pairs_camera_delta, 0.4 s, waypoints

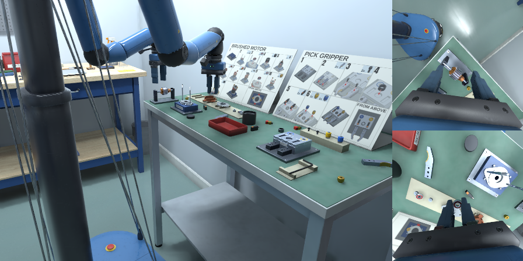R 73 -173 1267, -1 93 36, -95 -12 29, 20. L -179 -248 1415, -1 93 36, 39 -32 86, 66. Base. Camera 380, 1 -93 -36

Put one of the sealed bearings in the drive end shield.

R: position x=-92 y=+3 z=+5 rotation rx=+0.1 ry=-15.6 rz=-5.7 grip=-10 | L: position x=+0 y=+0 z=+0 | base forward=+0 left=+0 turn_left=+0.0
